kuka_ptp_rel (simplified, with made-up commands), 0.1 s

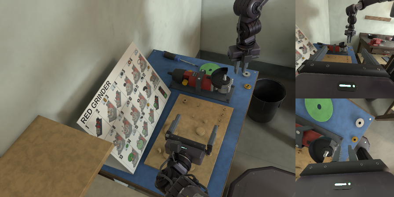R joints 81 64 -109 121 -68 -17 23, 344 -248 108, 0 0 -100, -85 -52 0, 20. L joints 51 69 -95 95 4 64 -131, 405 147 212, -1 -100 0, -100 1 0, 110. Torso joints 849. Base. Camera 267 609 898, 36 -55 -75, -90 -42 -12

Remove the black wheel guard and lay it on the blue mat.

R: PTP_REL {A1 0.98, A2 -3.30, A3 2.12, A4 -3.12, A5 -2.19, A6 2.44, A7 7.02}
L: PTP_REL {A1 0.02, A2 0.07, A3 -0.02, A4 0.12, A5 -0.01, A6 -0.05, A7 -0.04}
